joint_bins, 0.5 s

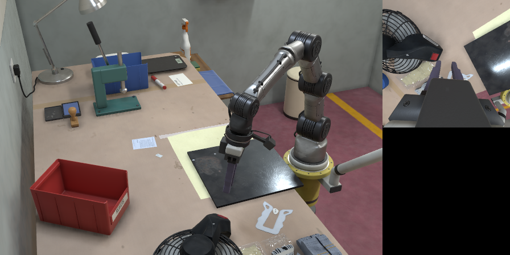R joints -32 12 14 82 -5 64 69, 405 229 150, 15 1 -99, -58 -81 -10, 27. Camera 772 1074 900, -25 -81 -53, -95 31 -2

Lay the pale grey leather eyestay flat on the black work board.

96 122 150 159 138 101 182 85
